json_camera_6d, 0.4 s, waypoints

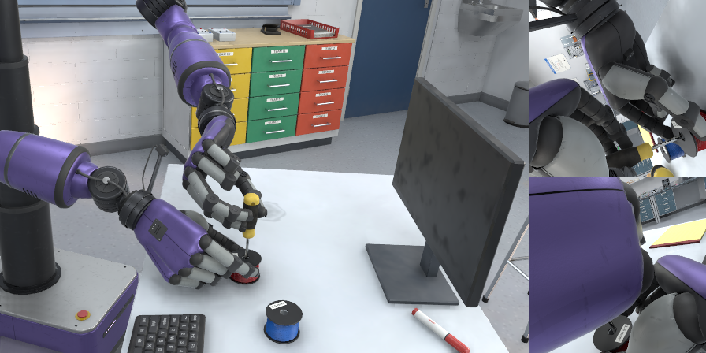R -46 187 1165, 77 43 48, 35 35 -87, 33, tips 26 41 217, 26 123 219, 11 79 109, -18 75 98, -39 73 89. L -36 77 1109, 66 66 -36, 65 -26 71, 25, tips 26 -53 217, 42 -105 220, 11 -104 219, -18 -75 98, -39 -74 89. Camera 722, 8 -90 -44
{"right": {"position": [-0.046, 0.187, 1.165], "rotation": [0.540, -0.834, -0.114, 0.351, 0.346, -0.870], "gripper": 0.033, "thumb": [0.026, 0.041, 0.217], "index": [0.026, 0.123, 0.219], "middle": [0.011, 0.079, 0.109], "ring": [-0.018, 0.075, 0.098], "little": [-0.039, 0.073, 0.089]}, "left": {"position": [-0.036, 0.077, 1.109], "rotation": [-0.375, 0.704, 0.602, 0.650, -0.263, 0.713], "gripper": 0.025, "thumb": [0.026, -0.053, 0.217], "index": [0.042, -0.105, 0.220], "middle": [0.011, -0.104, 0.219], "ring": [-0.018, -0.075, 0.098], "little": [-0.039, -0.074, 0.089]}}

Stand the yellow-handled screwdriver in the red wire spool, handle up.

{"right": {"position": [-0.047, 0.187, 1.165], "rotation": [0.539, -0.835, -0.113, 0.351, 0.344, -0.871], "gripper": 0.018, "thumb": [0.028, 0.066, 0.211], "index": [0.030, 0.098, 0.213], "middle": [0.011, 0.078, 0.109], "ring": [-0.018, 0.076, 0.098], "little": [-0.037, 0.072, 0.090]}, "left": {"position": [-0.035, 0.081, 1.111], "rotation": [-0.385, 0.693, 0.609, 0.646, -0.269, 0.714], "gripper": 0.010, "thumb": [0.030, -0.081, 0.209], "index": [0.040, -0.090, 0.215], "middle": [0.010, -0.094, 0.214], "ring": [-0.018, -0.076, 0.098], "little": [-0.038, -0.074, 0.089]}}
